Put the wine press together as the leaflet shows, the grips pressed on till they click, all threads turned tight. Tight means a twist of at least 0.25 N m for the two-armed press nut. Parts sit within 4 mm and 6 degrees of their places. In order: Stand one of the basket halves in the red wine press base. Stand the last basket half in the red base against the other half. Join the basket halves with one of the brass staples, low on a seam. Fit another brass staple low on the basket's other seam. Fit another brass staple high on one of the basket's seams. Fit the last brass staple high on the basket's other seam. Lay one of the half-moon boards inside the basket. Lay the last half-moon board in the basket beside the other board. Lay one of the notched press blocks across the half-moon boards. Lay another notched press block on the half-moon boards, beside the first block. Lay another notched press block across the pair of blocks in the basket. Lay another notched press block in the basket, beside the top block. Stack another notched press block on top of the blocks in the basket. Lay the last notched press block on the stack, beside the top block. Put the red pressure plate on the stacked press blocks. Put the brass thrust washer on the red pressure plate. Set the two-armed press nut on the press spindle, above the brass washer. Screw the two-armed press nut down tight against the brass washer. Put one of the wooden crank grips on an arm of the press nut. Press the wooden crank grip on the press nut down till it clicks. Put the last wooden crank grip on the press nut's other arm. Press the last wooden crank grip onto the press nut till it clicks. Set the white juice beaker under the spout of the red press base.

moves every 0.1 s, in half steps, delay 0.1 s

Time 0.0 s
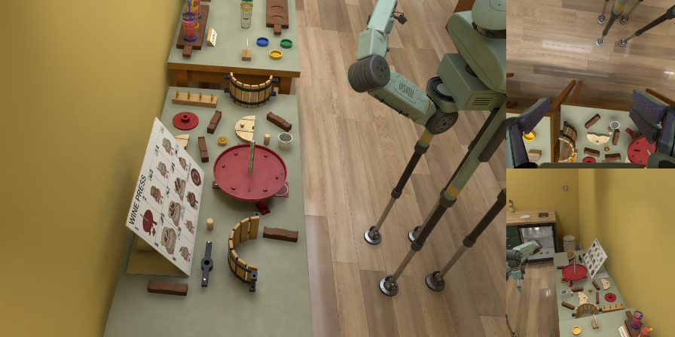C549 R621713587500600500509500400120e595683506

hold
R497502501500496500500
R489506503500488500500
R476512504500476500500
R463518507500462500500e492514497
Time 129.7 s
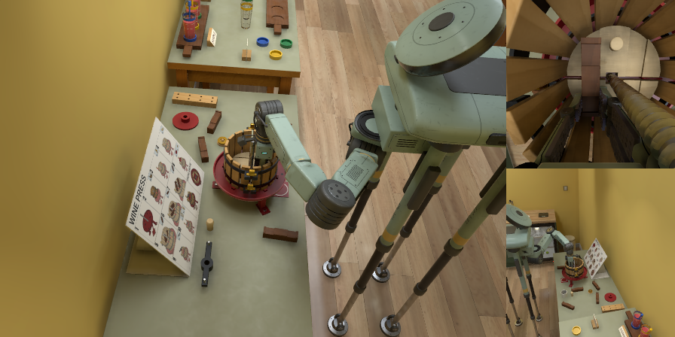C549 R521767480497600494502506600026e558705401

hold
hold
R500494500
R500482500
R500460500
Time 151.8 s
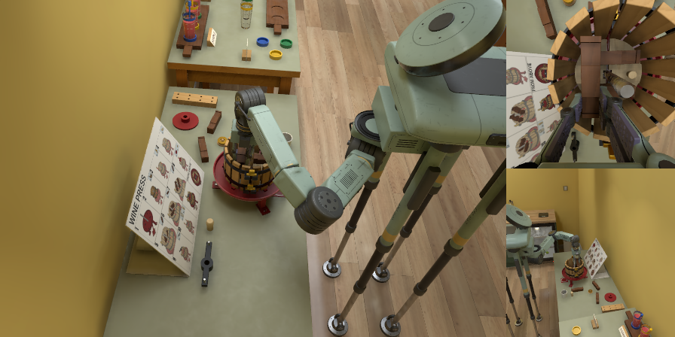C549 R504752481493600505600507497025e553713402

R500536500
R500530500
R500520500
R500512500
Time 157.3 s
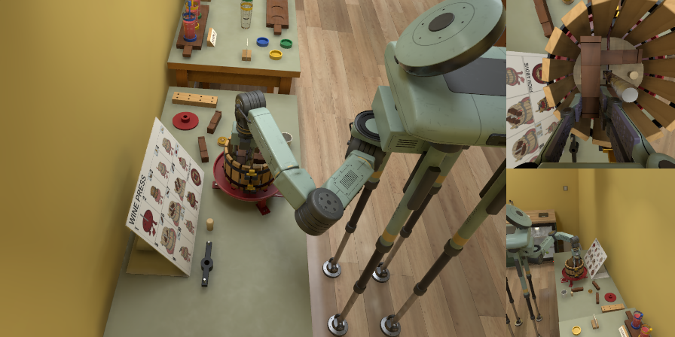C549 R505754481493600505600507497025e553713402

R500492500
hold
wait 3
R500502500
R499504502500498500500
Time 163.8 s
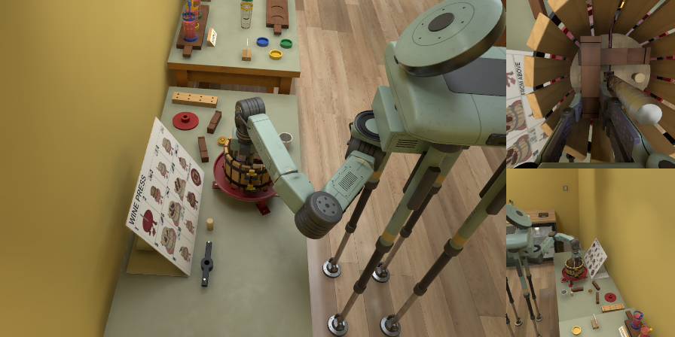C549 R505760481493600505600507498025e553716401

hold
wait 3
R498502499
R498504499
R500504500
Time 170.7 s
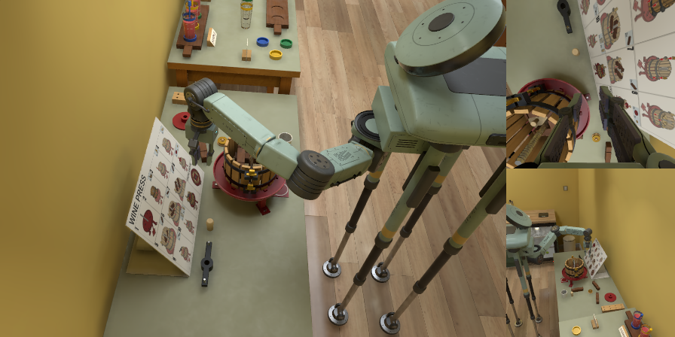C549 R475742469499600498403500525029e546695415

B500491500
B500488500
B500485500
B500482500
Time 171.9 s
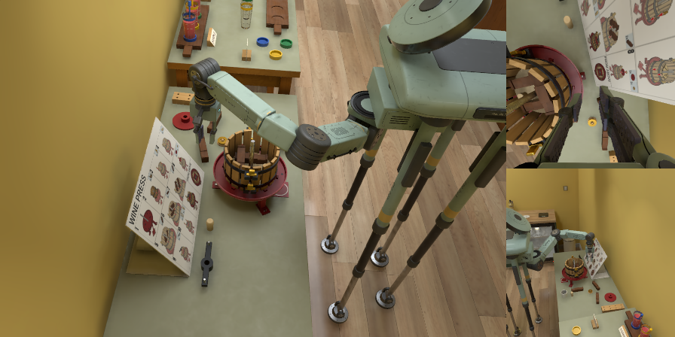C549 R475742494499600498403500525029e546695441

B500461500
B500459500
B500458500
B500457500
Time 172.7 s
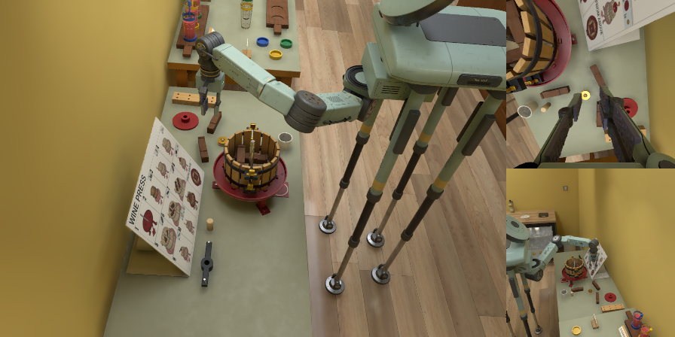C549 R477742530499600498403500525029e547695477

B500454500
B500454500
B499455500
B499454501
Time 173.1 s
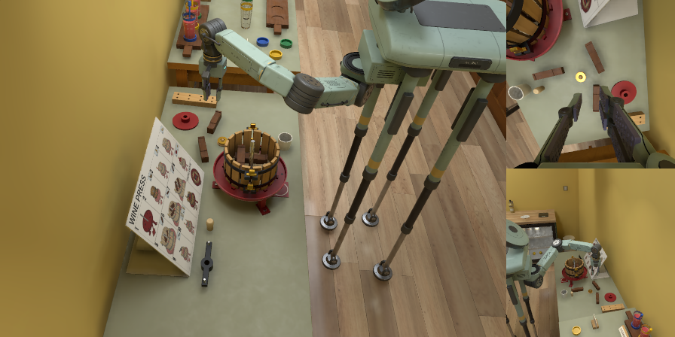C549 R477742550499600498403500525029e548695496

B500455500
B500457500
B500458500
B500460500
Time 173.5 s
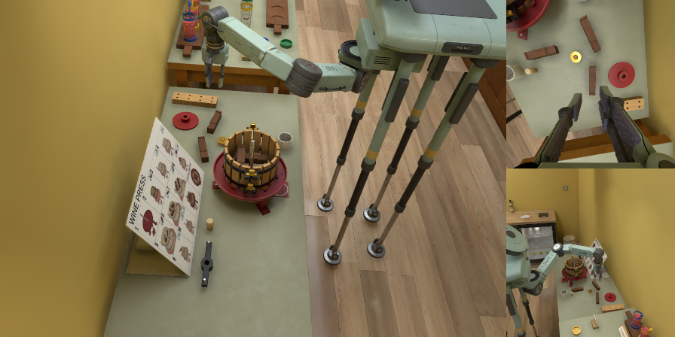C549 R478742569499600498403500525029e549695516

B500461500
B500463500
B500465500
B500468500
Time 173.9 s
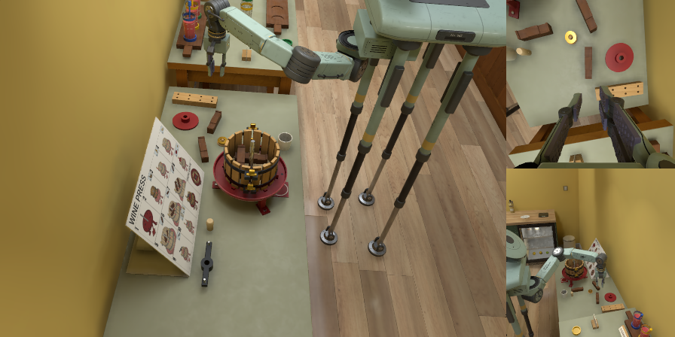C549 R478742586499600498403500525029e549695533

B500468500
B500471500
B499473500
B499477500
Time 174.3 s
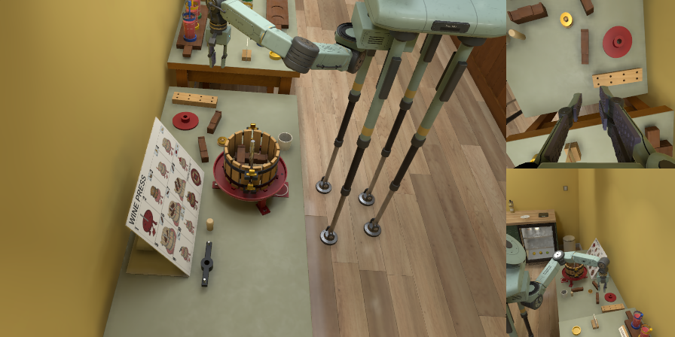C549 R479742600499600498403500525029e549695546

B500480500
B500482500
B500485500
B500488500
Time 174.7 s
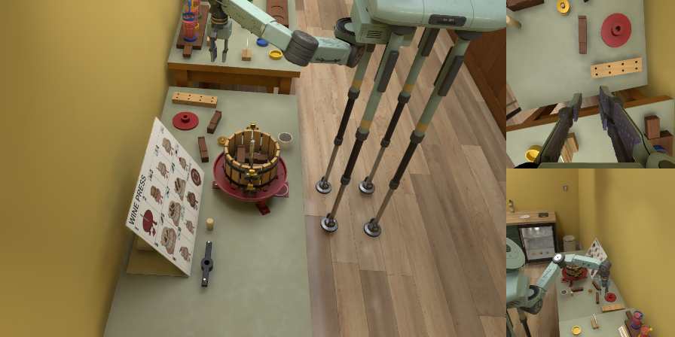C549 R479742609499600498403500525029e550695555

B500490500
B500494500
hold
hold
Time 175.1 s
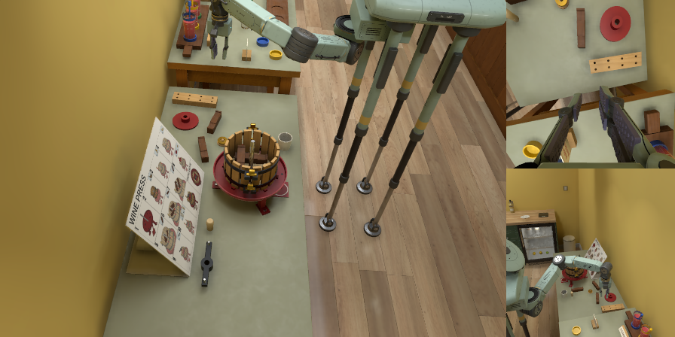C549 R479742613499600498403500525029e550695560

R499508490500500500513
R500520481
R500538465
R500554446
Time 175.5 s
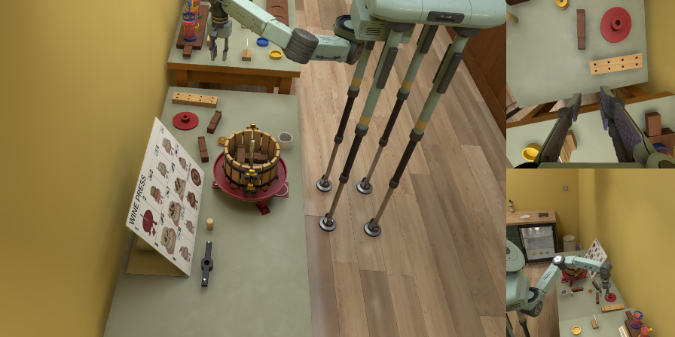C549 R479744611499600498403500525035e551696558

R500568432
R500578425
R499580422
R499580422
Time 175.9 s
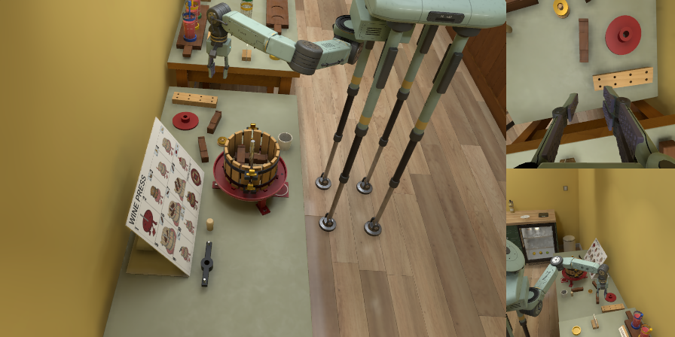C549 R479758598500600498403500525042e555703551

R499572429
R499560441
R500542458
R500526474
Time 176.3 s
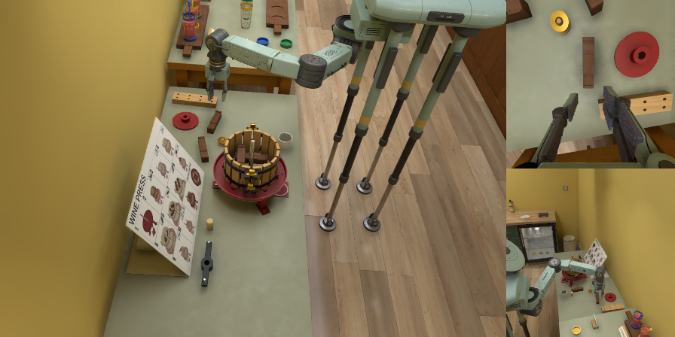C549 R479774583500600498403500525042e561711545

R500512488
hold
hold
hold
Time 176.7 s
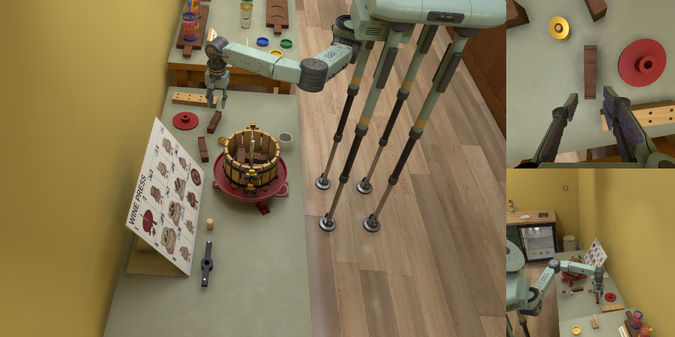C549 R479777579499600498403500525042e562713544

hold
R500510500
R500524500
R500542500
R500554500
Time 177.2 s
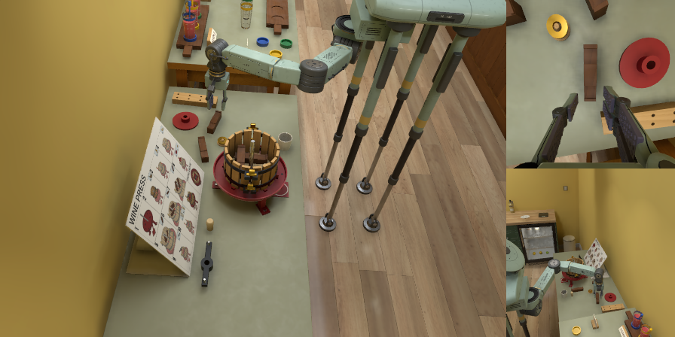C549 R479781579499600498403500525042e562714544

R498554499
R498544499
R500530500
R500522500
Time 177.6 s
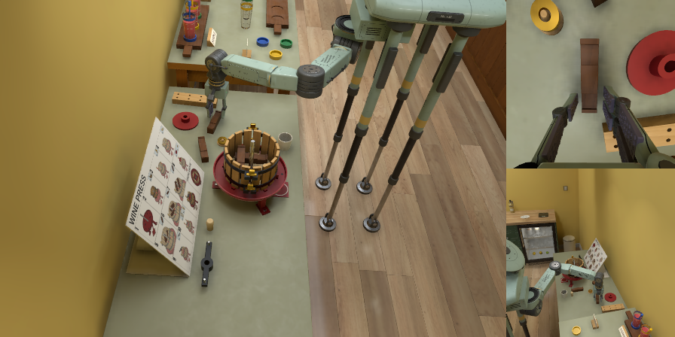C549 R478791579500600498403500525042e561719543

R500510500
hold
hold
R501500498499500502460
R500500500500500500460
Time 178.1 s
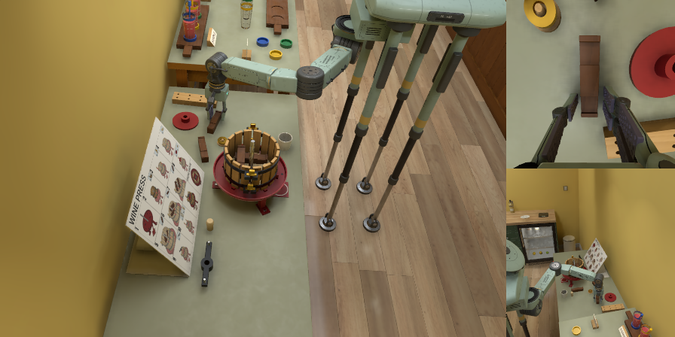C549 R479793579499600498403500525042e560720543

R500500500500500500460
hold
hold
hold
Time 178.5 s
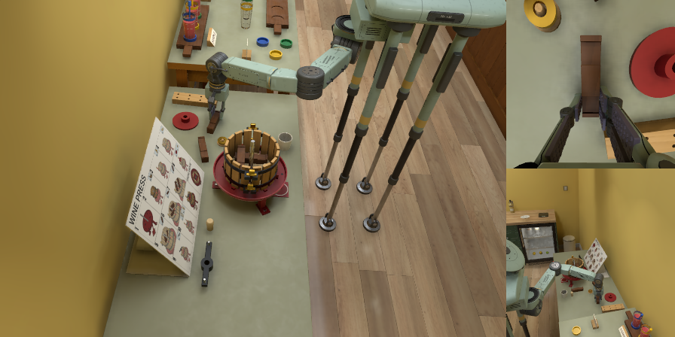C549 R479793579499600497403500525026e561720543

hold
hold
hold
hold
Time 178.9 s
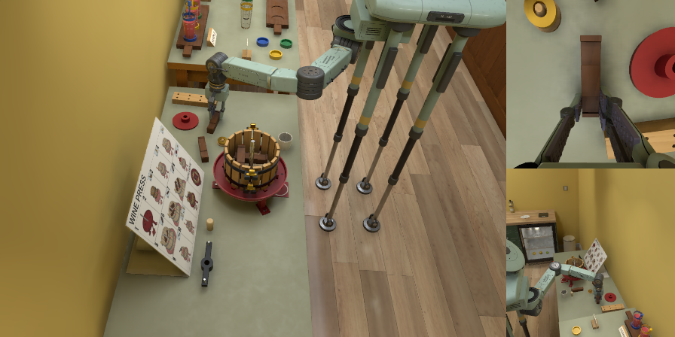C549 R479793579499600498403500525025e561720543

R500486500
R500470500
R502450497e504482500
R505434491
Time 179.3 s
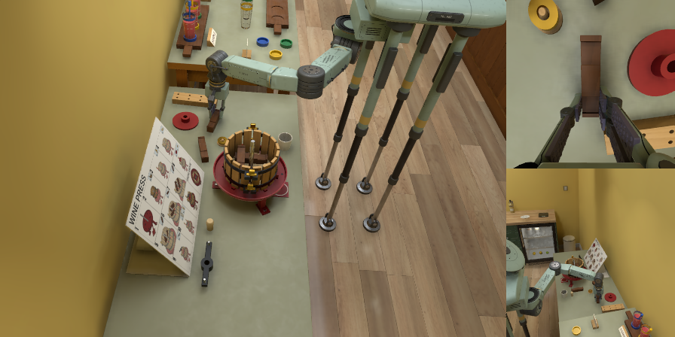C549 R479790579499600497403500525025e561719543

R515422472499496497500
R525420452499494497500
R535420437501494498500
R539422430501494498500
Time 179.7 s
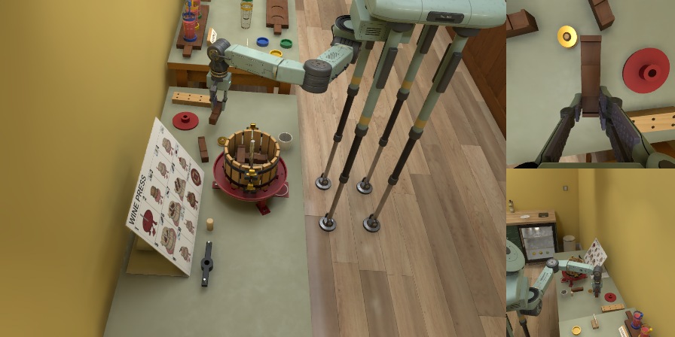C549 R482775573500600497403500522025e566712542

R541420426499494497500
R541420426498494496500
R539422425499494497500
R539420425499494497500
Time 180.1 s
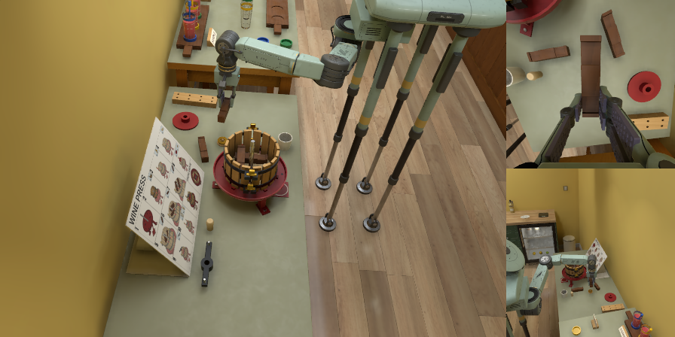C549 R490758558501600497402501518025e577704539

R541420426499494497500
R541420426499494497500
R542420425499492497500
R541422426498492496500e520484503
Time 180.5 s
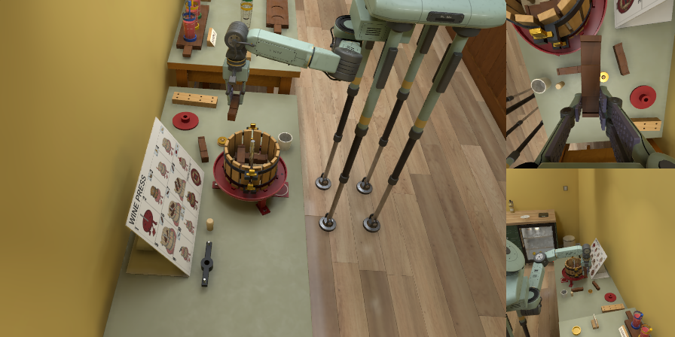C549 R499740542502600497401503514025e586697539

R539430425498494496500e510496499
R541446422499494497500e508500498
R544470417499494497500e515502498
R545492415499494497500
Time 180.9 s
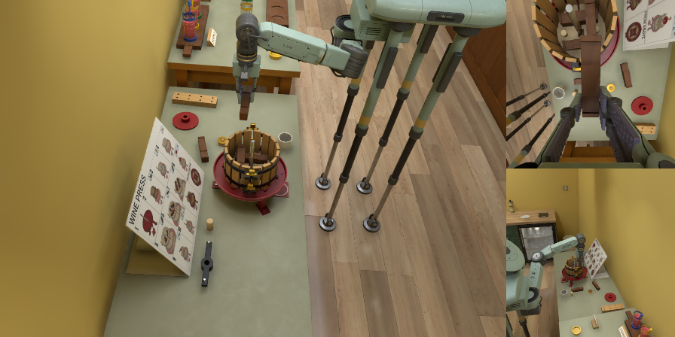C549 R508725525504600498400505508025e589694539

R549518410498494496500
R549536410497494498500e530510490
R541546422498494499500e527512491
R533552438498494499500e522522488
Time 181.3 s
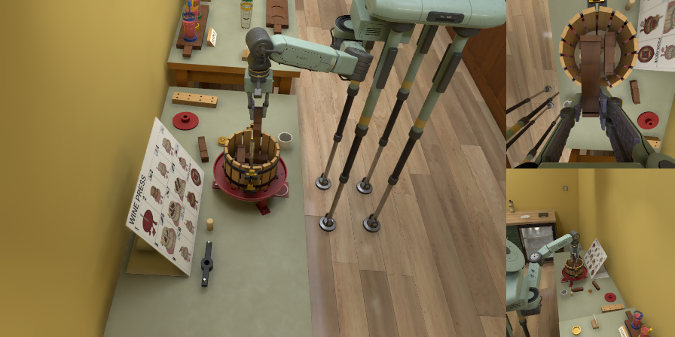C549 R518728506506600497400506504025e594696538

R520558463
R505560489
R500560500
R499560502
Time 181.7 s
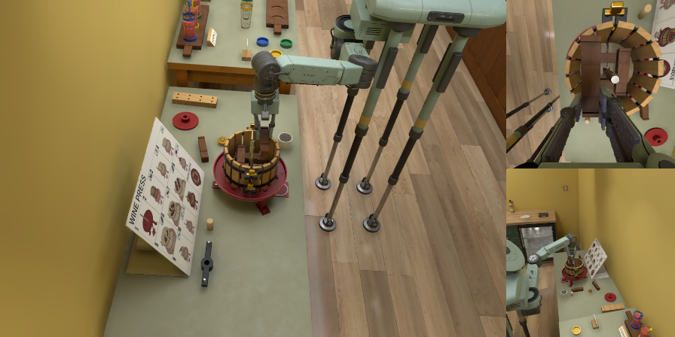C549 R523740498507600497400507501025e598702535

R500550500
R500534500
R500516500
R500504500
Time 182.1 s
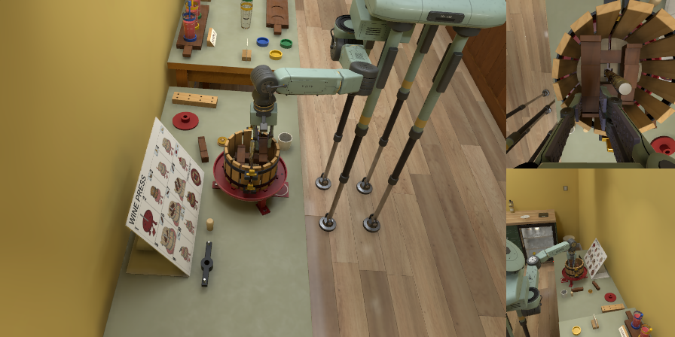C549 R523751498507600497400507501025e600707534

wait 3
R500500500
R501504498502502501500
R499510497
R498518499
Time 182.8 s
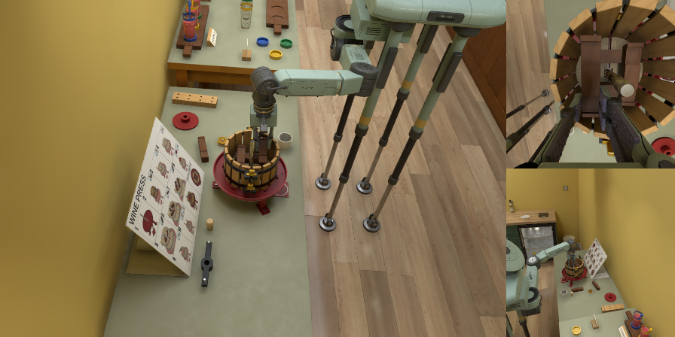C549 R523751498507600497400507502025e601707533

R499528502
R502536501
R500532500
R500522500
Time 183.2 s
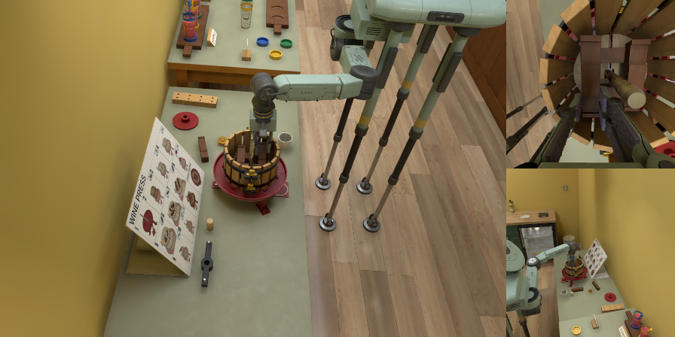C549 R523757498506600498400507502025e601710533

R500512500
R500506500
hold
R497502501
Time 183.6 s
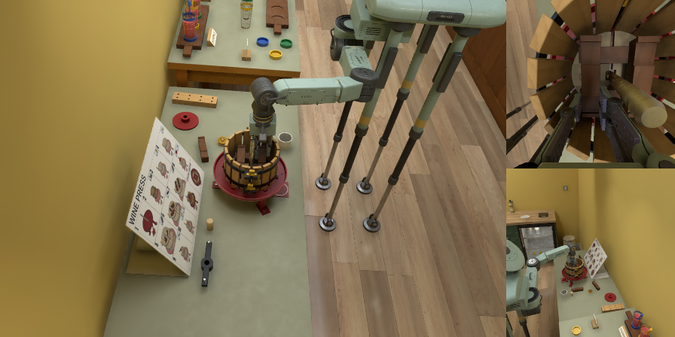C549 R523761497506600498400506502025e602712532

hold
R496500500
hold
R500500500
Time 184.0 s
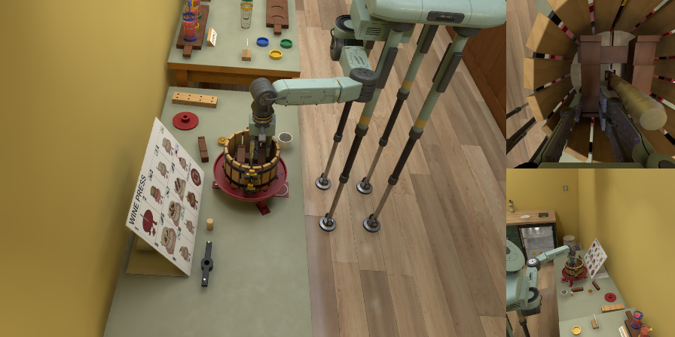C549 R522761497506600498400506502025e601712532

R502502501
R502504501
hold
hold
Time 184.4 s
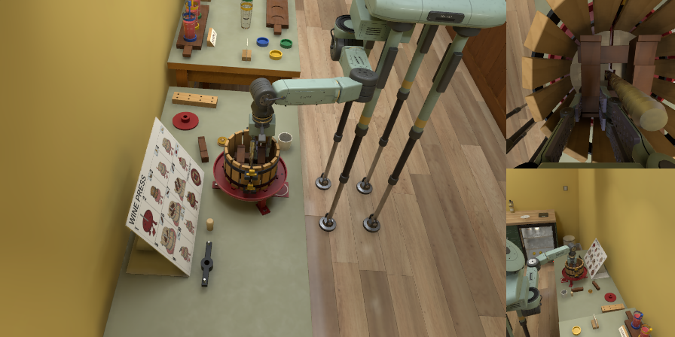C549 R522761498506600498400506502025e601712532

hold
R500500500500500500510
R500500500500500500504
hold
hold
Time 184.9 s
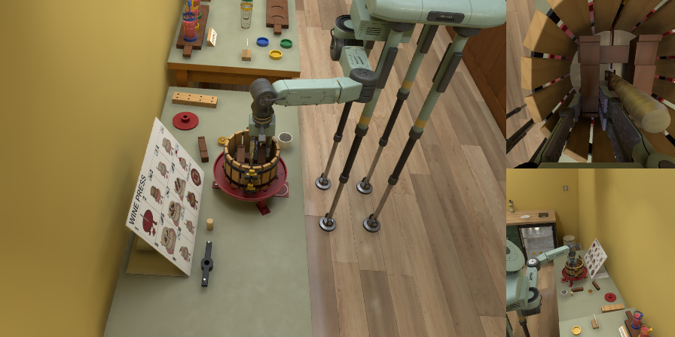C549 R522761498506600497400506502029e602712532

R500494500
R500482500
R500462500
R500440500
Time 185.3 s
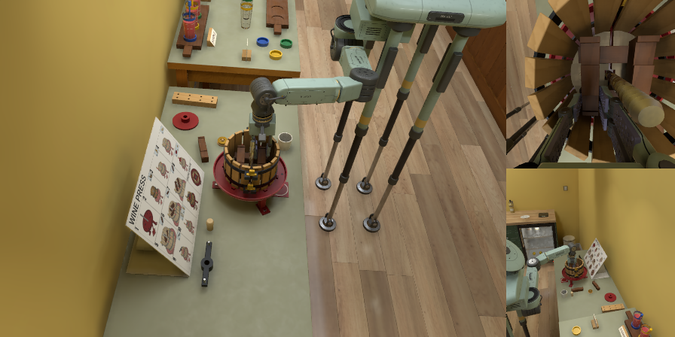C549 R522760498506600498400506502029e601711532

R501424498
R500416500
R500420507500504500513
R501428524500514500500
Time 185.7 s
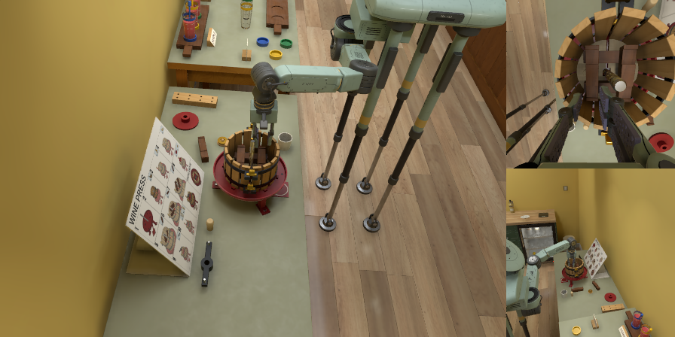C549 R522745497506600497400506502029e599704534

R503442549500530500500
R504460580502550501500
R506484593502562501500
R507504591501566503500
